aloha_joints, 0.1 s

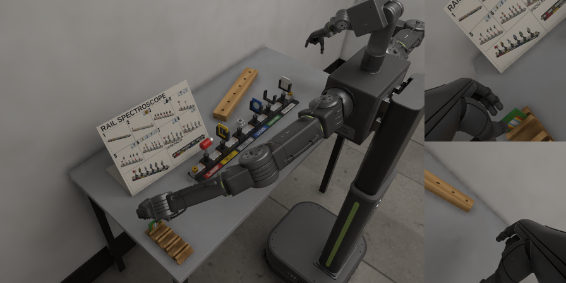R joints 121 96 -120 123 69 -61 33, 442 -390 211, 0 0 -100, 100 0 0, 52, tips 13 -4 105, 12 83 105, 6 36 62, -8 34 55, -18 33 50. L joints 70 89 -103 45 153 -47 -71, 354 728 88, 0 0 -100, -100 0 0, 17, tips 13 -25 105, 20 -54 105, 5 -54 106, -8 -33 55, -18 -32 50. Torso joints 778. Base. Camera -248 1074 1113, 48 -52 -71, -73 -68 -1
[1.213, 1.559, -1.800, 0.794, 2.669, -0.822, -1.239, 0.21, 0.013, -0.025, 0.105, 0.020, -0.054, 0.105, 0.005, -0.054, 0.106, -0.008, -0.033, 0.055, -0.018, -0.032, 0.050, 2.120, 1.668, -2.089, 2.154, 1.213, -1.057, 0.576, 0.64, 0.013, -0.004, 0.105, 0.012, 0.083, 0.105, 0.006, 0.036, 0.062, -0.008, 0.034, 0.055, -0.018, 0.033, 0.050, 0.778, 0.000, 0.000, 0.000]

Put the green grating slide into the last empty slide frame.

[1.184, 1.534, -1.818, 0.769, 2.733, -0.809, -1.277, 0.21, 0.013, -0.025, 0.105, 0.020, -0.054, 0.105, 0.005, -0.055, 0.106, -0.008, -0.033, 0.055, -0.017, -0.032, 0.050, 2.120, 1.668, -2.089, 2.154, 1.213, -1.057, 0.576, 0.64, 0.012, -0.005, 0.104, 0.012, 0.083, 0.105, 0.006, 0.037, 0.061, -0.008, 0.034, 0.055, -0.018, 0.033, 0.050, 0.778, 0.000, 0.000, 0.000]
